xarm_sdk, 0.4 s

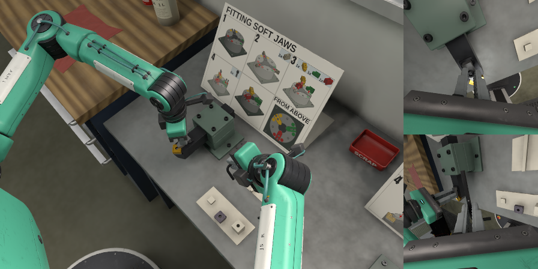R 643 -10 192, -18 69 -70, 16 -68 -71, 6. L 574 167 120, -1 0 -100, -39 -92 1, 12. Base. Camera 485 -362 944, 14 52 -84, 88 -46 -13
right.set_servo_cartesian([642.8, -9.8, 192.1, -134.8, 0.6, 14.1])
right.set_gripper_position(48)
left.set_servo_cartesian([574.2, 167.0, 120.1, 179.6, 0.4, -23.0])
left.set_gripper_position(91)
base.move(0.0, 0.0, 0.0)

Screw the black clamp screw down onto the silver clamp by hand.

right.set_servo_cartesian([642.8, -9.6, 192.5, -134.8, 0.6, 14.1])
right.set_gripper_position(0)
left.set_servo_cartesian([574.3, 166.7, 120.2, 179.5, 0.4, -44.7])
left.set_gripper_position(207)
base.move(0.0, 0.1, 0.0)
